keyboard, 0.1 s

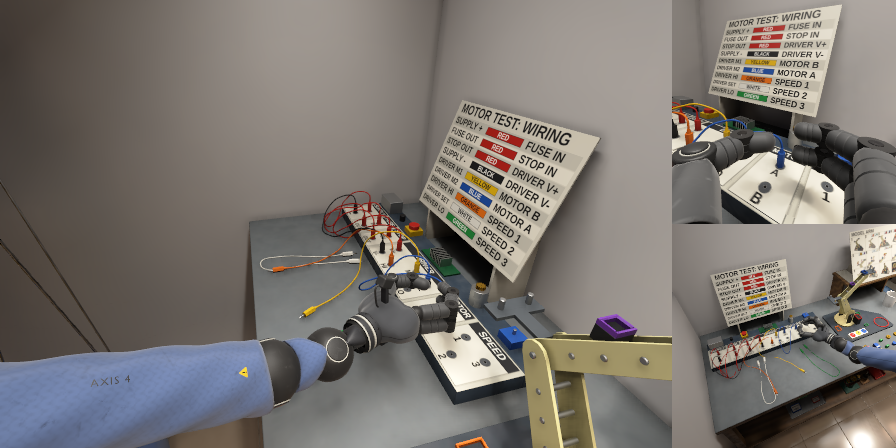R 192 425 536, 78 2 63, 63 -5 -78, 19, tips 0 -22 158, 15 20 160, -15 20 160. Base. Camera 538, 0 47 88, 100 0 0

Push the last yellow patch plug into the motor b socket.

> a3 r3 k5 j1
